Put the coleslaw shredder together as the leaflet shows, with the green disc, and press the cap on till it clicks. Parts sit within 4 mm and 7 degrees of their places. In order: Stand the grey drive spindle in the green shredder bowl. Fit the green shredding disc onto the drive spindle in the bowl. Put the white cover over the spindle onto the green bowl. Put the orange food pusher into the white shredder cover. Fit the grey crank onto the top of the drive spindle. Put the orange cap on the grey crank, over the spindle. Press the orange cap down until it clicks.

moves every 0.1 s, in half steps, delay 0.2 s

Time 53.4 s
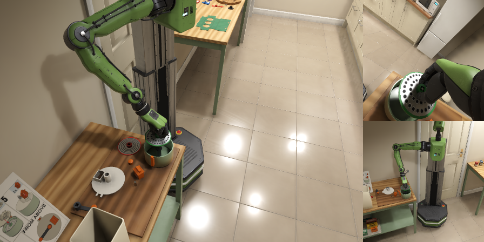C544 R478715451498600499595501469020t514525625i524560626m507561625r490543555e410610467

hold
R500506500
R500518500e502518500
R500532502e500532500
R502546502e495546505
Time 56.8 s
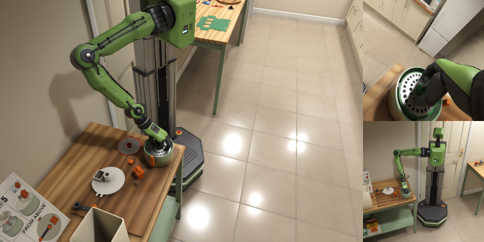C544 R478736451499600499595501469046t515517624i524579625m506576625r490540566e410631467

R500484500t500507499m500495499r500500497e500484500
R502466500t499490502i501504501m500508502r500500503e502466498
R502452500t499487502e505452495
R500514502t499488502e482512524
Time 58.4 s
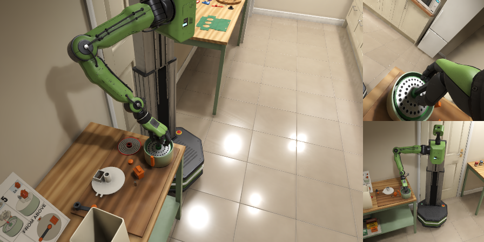C544 R478726451498600499595501469044t515517624i524576625m506576626r490540566e411620467

R494448499e500456500
R496450501e498456500
R496460503e492464510
R496476503e492480510
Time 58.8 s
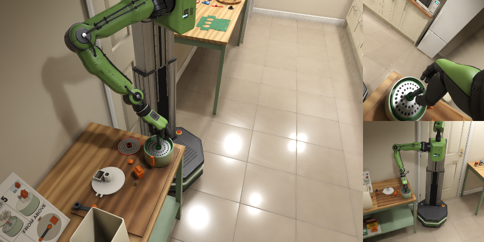C544 R478715451498600499595502469044t515517624i524576625m506576626r490540566e411610466

R498492500
hold
hold
hold
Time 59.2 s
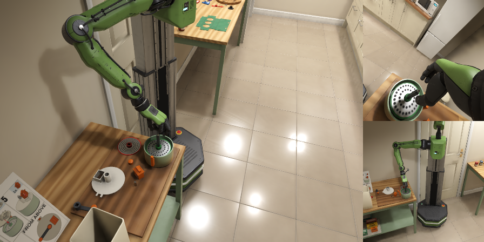C544 R478710451499600498595501469044t515517624i524576625m506576626r490540566e410605467

hold
Rt500499501i500502501
Rt500493502i499509502m500506501r500499506
Rt500483501i499520501m499516501r499503530
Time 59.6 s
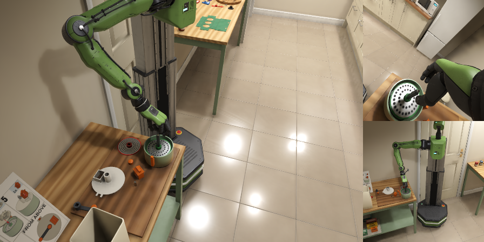C544 R478710451499600498595501469044t515517624i524576625m506576626r490540566e410605467

Rt501479500i498521499m498521501r498525550
Rt500479498i498519497m498523499r498562547
Rt500486497m498516498r499563526
Rr499535507
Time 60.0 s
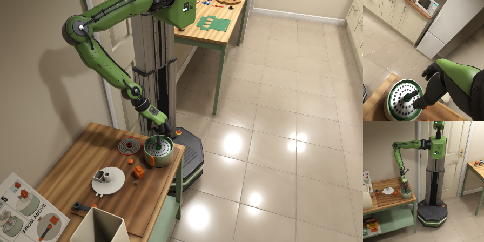C544 R478710451499600498595501469076t515502626i523595627m506591627r489543596e410605467

Rr500514498
R500500500t500502500i500499500m500499500
R485508483496492499500t500513501i500491501m500490500r500496498
R459520455487482496500t500516501i500487501m500487500r500490499
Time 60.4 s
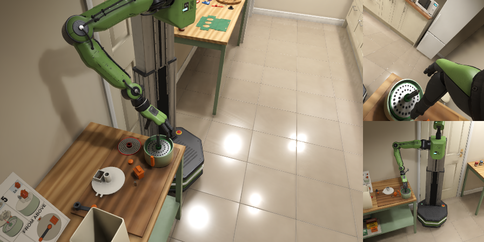C544 R478710451499600498595501469096t515488623i521605624m504606625r488601623e410605467

R438526438483476495500t500515500i500487500m500488500r500489500
R430522438481474495500t500506500i500489500m500488500r500489500
R426516440479472496500t500504500i500495500m500495500r500495500
R424510443477474496500i500497500m500495500r500495500
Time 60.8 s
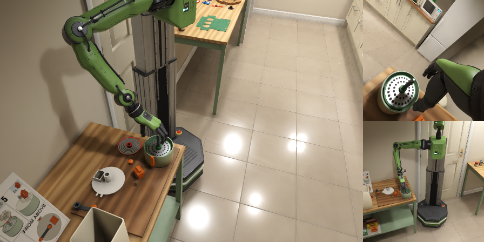C544 R470713443501600491598497480075t515504624i521592625m504594625r488594621e408607470

R423504447477476494500t500506500m500501500
R422498451477476494500t500509500i500496500m500499500
R419494456475478495500t500500501i500499500m500498500
R417488460475478496500t500497500
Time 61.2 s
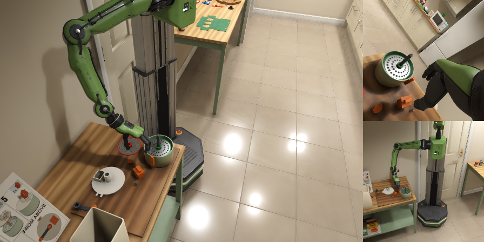C544 R454716430508597476600491501064t515508624i521586625m504588625r488587622e405612474

R418482464475480496500
R419476468473480497500i500501500
R424474475473482497500
R434474482475486496500
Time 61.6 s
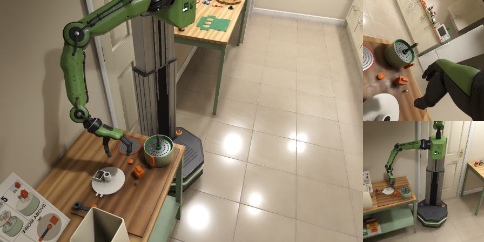C544 R437713420517590461598490519062t515509624i521585625m504586625r488587622e404616477

R455482488484490499500
R481492497
R498498498
hold
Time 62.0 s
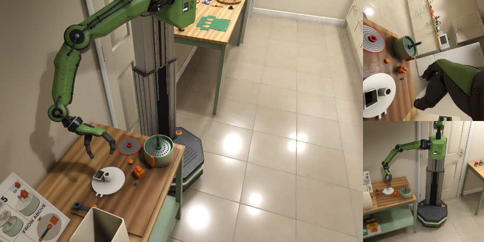C544 R423707416524582448595492532063t515508624i521586625m504586625r488587622e403619479

hold
hold
R500502500
R502510500e500510502
